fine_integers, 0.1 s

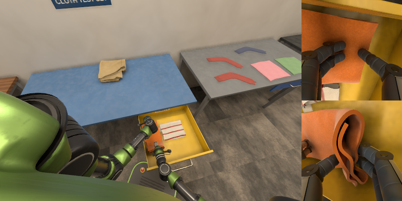R 303 55 706, 39 26 -88, -73 -49 -47, 2, tips 0 -16 144, 12 4 146, -12 2 147. L 461 187 682, 11 10 -99, 79 60 14, 20, tips 0 19 145, 12 -18 146, -12 -18 147. Base. Head 20 55. Camera 99 24 1633, 54 20 -82, 34 -94 0
30297,5469,70580,-23754,12710,-3199,168,0,-1566,14449,1152,388,14636,-1151,236,14680,46110,18706,68191,13743,27603,2088,2013,0,1897,14545,1152,-1830,14637,-1151,-1822,14654,0,0,0,3490,9590

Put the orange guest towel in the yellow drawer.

30448,5497,70144,-23750,12723,-3197,0,0,1464,12736,1151,-1913,13288,-1151,-2210,13222,46477,19027,68043,13760,27572,2149,2013,0,1914,14551,1152,-1886,14661,-1152,-1813,14684,-5,-8,1,3487,9593
